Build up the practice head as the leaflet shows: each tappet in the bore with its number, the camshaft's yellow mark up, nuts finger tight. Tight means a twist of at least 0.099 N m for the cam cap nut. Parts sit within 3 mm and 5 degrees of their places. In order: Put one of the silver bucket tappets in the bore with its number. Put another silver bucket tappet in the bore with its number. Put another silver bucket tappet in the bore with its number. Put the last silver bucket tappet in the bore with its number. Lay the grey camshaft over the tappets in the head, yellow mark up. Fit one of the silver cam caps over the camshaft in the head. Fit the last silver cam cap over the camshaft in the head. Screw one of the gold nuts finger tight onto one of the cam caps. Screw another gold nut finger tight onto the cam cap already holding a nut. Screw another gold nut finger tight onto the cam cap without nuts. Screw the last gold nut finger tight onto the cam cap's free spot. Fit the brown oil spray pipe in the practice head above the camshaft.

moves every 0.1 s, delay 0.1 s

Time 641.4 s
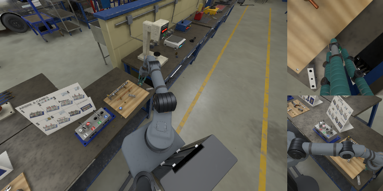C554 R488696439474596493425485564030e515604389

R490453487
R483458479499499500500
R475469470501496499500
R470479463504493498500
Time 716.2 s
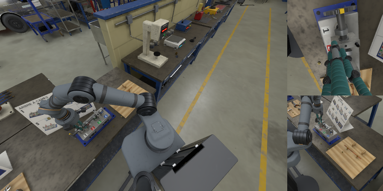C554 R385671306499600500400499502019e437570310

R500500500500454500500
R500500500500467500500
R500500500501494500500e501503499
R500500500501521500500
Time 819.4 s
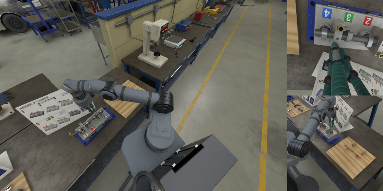C554 R394672340499600500525500403012e453597330

R500498500500511499500
Re499508499
R500498500500500500500
hold
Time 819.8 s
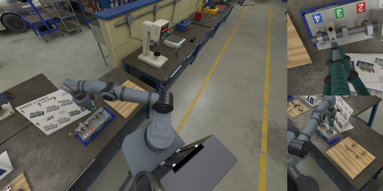C554 R394672340500600500486500401012e452599330

hold
hold
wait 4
R500498500500499500510
R500498500500494500507
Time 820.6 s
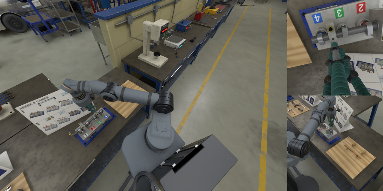C554 R394672340500600500486500401012e452599330

R500499500500475500500e501498499
R501501499500456500500
R501501499500447500500
R500500500500445500500
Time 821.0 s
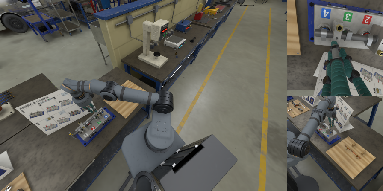C554 R394671340500600500521500402019e452598330

R500499500500445500500e500492500
R500500500500445500500
R500500500500445500500
R500500500500446500500
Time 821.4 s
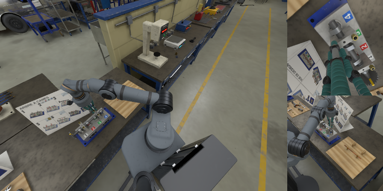C554 R394672340500600500587500450019e452594330

R500500500499445500500
R500500500499445500500e500493501
R500500501500445500500
R500500500500444500500
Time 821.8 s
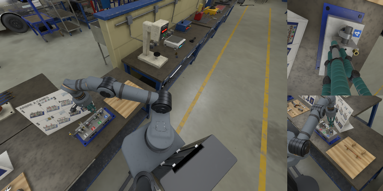C554 R394672340500600500596500529019e452590330

R500500500500445500500e499494500
R500499500500445500500
R501500500500445500500
R500500500500446500500
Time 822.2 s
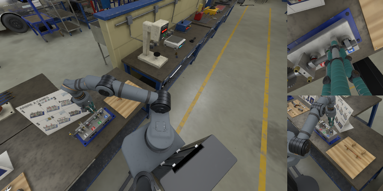C554 R394672340500600500533500594019e451587330

R500500500500445500500e500496500
R500500500500445500500
R500500500500445500500
R500499500500445500500
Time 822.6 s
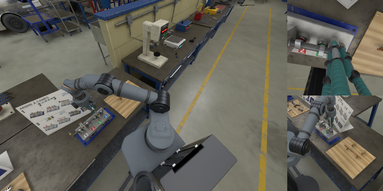C554 R394672340499600500453499588019e451584330

R500500500500445499500
R500500500500445499500e497498500
R500500500500445500500
R500500500500447500489
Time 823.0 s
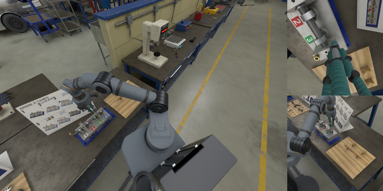C554 R394672340500600500403500525019e450582330

R500500500500454500500
R500500500500467500500
R500500500500494500500
R500500500500521500500
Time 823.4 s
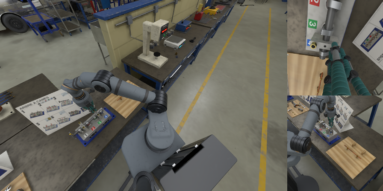C554 R394672340500600500405500469013e449579330

R500500500500541500500
R500500500500551500495
R500500500500554500504
R500500500500555500500
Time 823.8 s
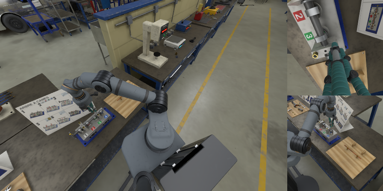C554 R394672340499600500402499520012e449580330

R500500500500555500500
R500499500500555500500
R500499500500555500500
R500499500500556500500
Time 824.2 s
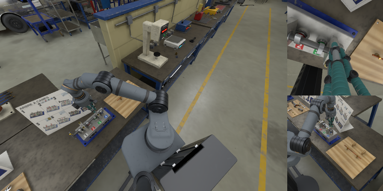C554 R394672340500600500458499591012e450581330

R500499500500555500500e504519501
R500499500500555500500
R500499500500555501500
R500499500500556501500
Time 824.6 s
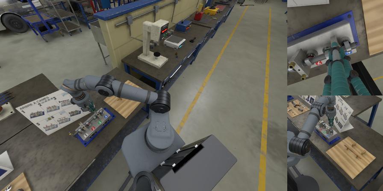C554 R394672340500600500529500596012e451587330

R500499500500555500500e502509501
R500499500500555500500
R500499500500555500500
R500499500500555500500
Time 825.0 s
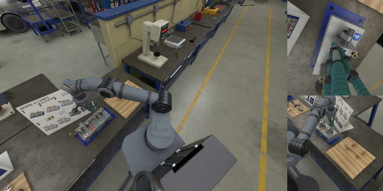C554 R394672340500600500594500533012e452590330

R500499500500555500500
R500499500501555500500
R500499500501555500500
R500499500500556500500
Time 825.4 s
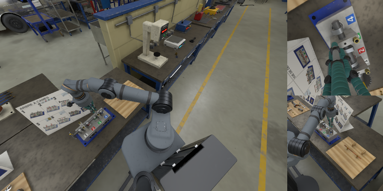C554 R394672340500600500588500453012e452593330

R500499500500555500500
R500499500500555500500
R500499500500555500500
R500499500500552500500
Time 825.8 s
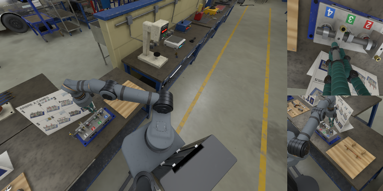C554 R394672340500600500525500403012e452596330

R500499500500532500500
R500499500500511500500
hold
hold
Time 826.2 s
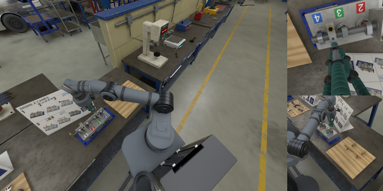C554 R394672340499600500486500401012e452598330

hold
hold
hold
R500500500
Re498511499
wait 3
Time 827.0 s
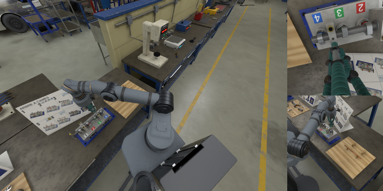C554 R394672340499600500486500401012e452599330

R500500500500499500510
R500500500500494500507
R500500500500476500500e500500499
R500500500500456500500
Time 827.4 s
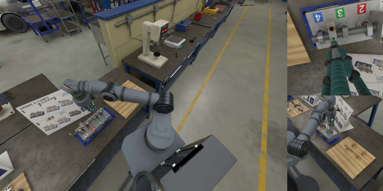C554 R394672340499600500494500400019e452599330

R500500500500447500500
R500500500500445500500
R500500500500444500500e500494500
R500500500500445500500
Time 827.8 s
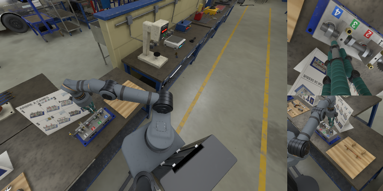C554 R394672340500600500567500425019e452596330

R500499500500445500500
R500500500500445500500
R500500500500445500500
R500500500499445500500
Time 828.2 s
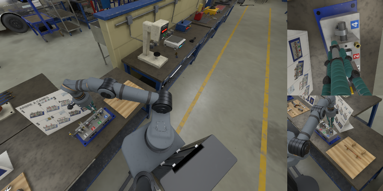C554 R394672340500600500600500499019e452592330

R500500500499445500500e500494501
R500500500500445500500
R500500500500445500500
R500499500500445500500
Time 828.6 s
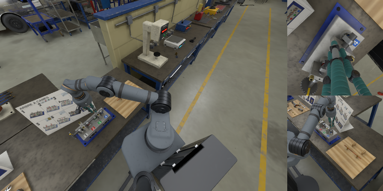C554 R394672340500600500568500573019e451589330

R500500500500445500500e499496500
R500500500500446500500
R500500500500446500500
R500500500499445500500
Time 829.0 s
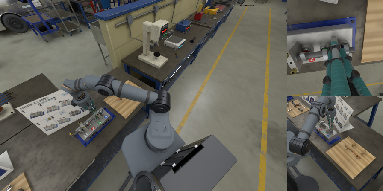C554 R394672340500600501493499600019e451586330

R500500500499444500500
R500500500500445500500e498497500
R500499500500445500500
R500500500500445500500
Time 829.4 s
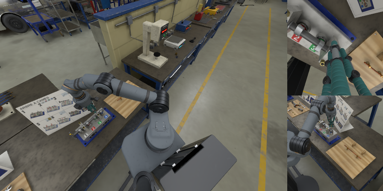C554 R394673340500600500422500562019e450584330

R500500500500445500500
R500500500500447500481e501495499
R500499500500454500500
R501500500500467500500
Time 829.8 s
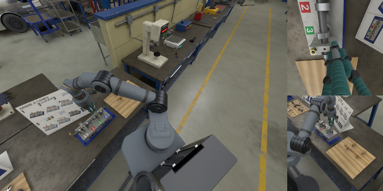C554 R394672340500600500400500495018e449580330

R500499500500494500500
R500499500501521500500
R500499500500540500500e503504500
R500499500500550500500
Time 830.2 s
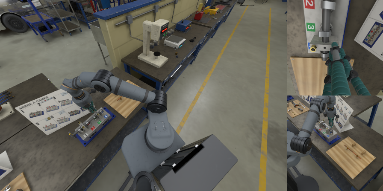C554 R394671340500600500400500490012e449579330

R500499500500554500500
R500499500500554500500
R500499500500554500500
R500499500500554500500
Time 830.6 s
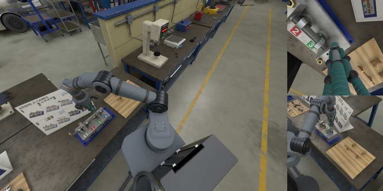C554 R394671340500600500418500557011e450581330

R500499500500554500500
R500499500500554500500e503513501
R500499500500554500500
R500499500500554500500
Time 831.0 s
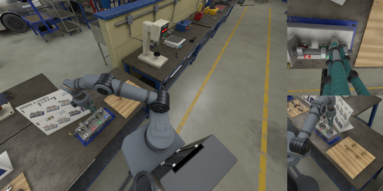C554 R394673340500600500494500600011e451585330

R500499500500554500500
R500499500500553500500
R500499500500554500500
R500499500501554500500
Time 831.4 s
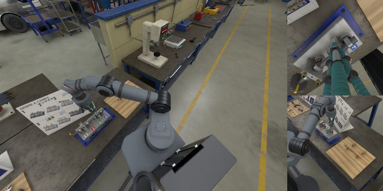C554 R394673340500600500568500573011e451588330

R500499500501554500500e502512500
R500499500500554500500
R500499500500554500500
R500499500500554500500
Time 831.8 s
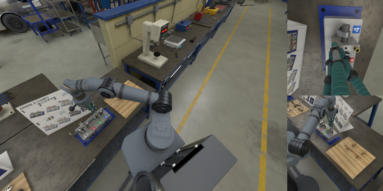C554 R394672340500600500600500501011e452592330

R500499500500555500500
R500499500501554500500
R500499500501554500500
R500499500500554500500
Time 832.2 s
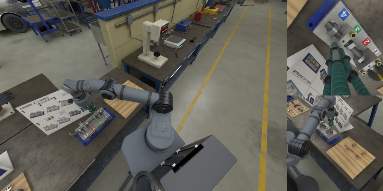C554 R394672340500600500569500428011e452594330

R500499500500555500500
R500499500500552500500
R500499500500533500500
R500499500500513500500
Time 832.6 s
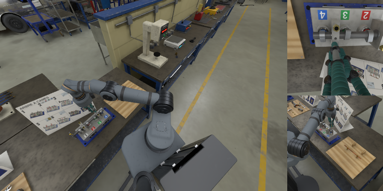C554 R394672340500600500509500400013e452597330

hold
hold
R500499500500500500511
R500498500500499500500
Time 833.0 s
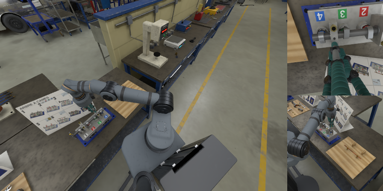C554 R394672340500600500498500400013e452598330

hold
hold
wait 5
R500501500
hold
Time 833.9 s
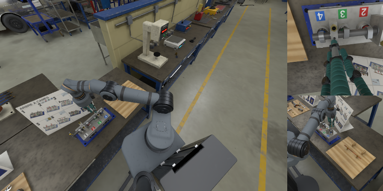C554 R394672340500600500499500400024e452597330

hold
R500500500
hold
R500498500
R500489500
R500480500e500493501
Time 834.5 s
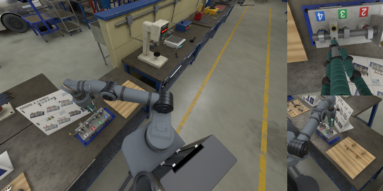C554 R394672340500600500499500400024e452597330

R501484500
hold
R500500501
hold
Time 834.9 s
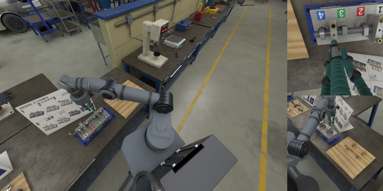C554 R394665340499600500499500400024e452594330

R500500500
hold
hold
hold
hold
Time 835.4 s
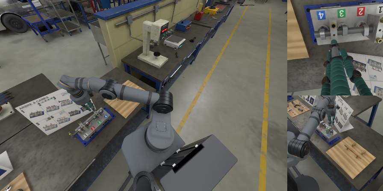C554 R394665340500600500499500400024e452594330

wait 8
R500500501e492431500
Re467374493
Re461385485
R506503492e469412480
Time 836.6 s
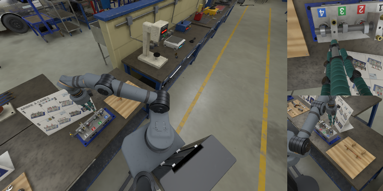C554 R392666342500600501500501400024e448582331

Re479433475
Re486459476
Re491479481
Re492492489
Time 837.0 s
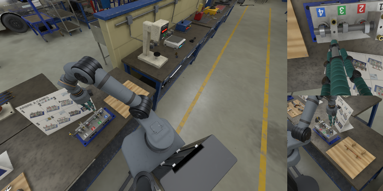C554 R393666341499600499499499400024e440559326

Re492497492
R505497506501497500510
R513491512502492501500
R522491523503487503500
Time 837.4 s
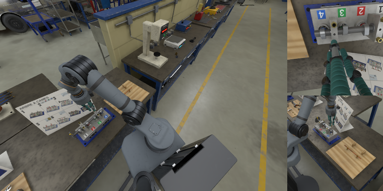C555 R394666340499600500499500400024e438556322

R530500531504482504500
R535508536505479504500
R536511537506478503500
R537511536506478503500
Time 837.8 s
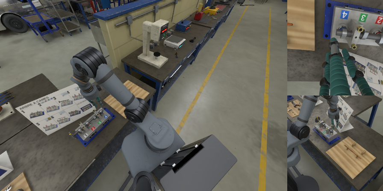C554 R407665353493600505526507404034e449551328

R538513535506478503500
R536514533508481505500
R531514528510486507500
R527513524511491510500
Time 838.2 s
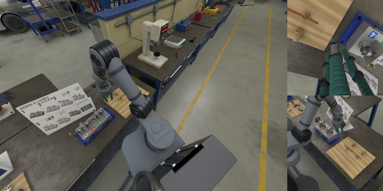C554 R422671368485598512554519418034e460550339

R527513523512493511500e527507522
R528514522513494512500e522516524
R527516520514495513500e519523525
R526516519514495512500e517531527
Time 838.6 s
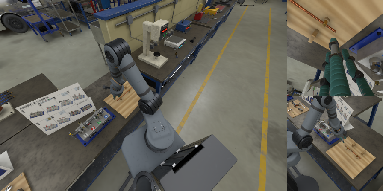C554 R434677378468591527558542430034e470553348

R526516519514495512500
R527516520514495512500
R527517520514495512500e534551521
R525515518514495512500e543550511
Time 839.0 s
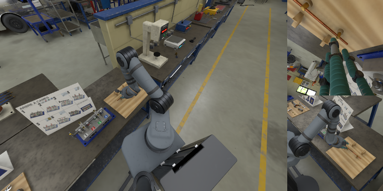C554 R447684387450576542554565446034e477570361

R523512515514496511500
R515513512511497508500
R505518511505498504500
R499516508
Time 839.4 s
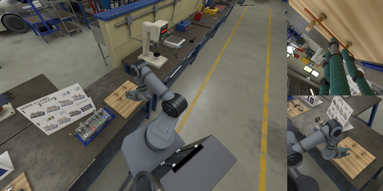C554 R455690393439560551546580462034e491591367

R499510505
R499504502
hold
hold
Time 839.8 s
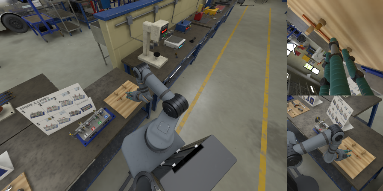C554 R456696396437557552545582465034e493597369

hold
hold
R493506505
R487512510499499501500
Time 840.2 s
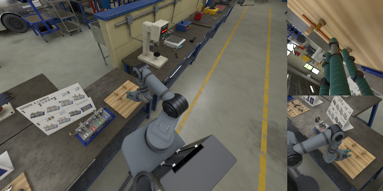C554 R456696396437557552545582464034e493597369

R486513511
R489511510
R490508508
R492507506500500500466
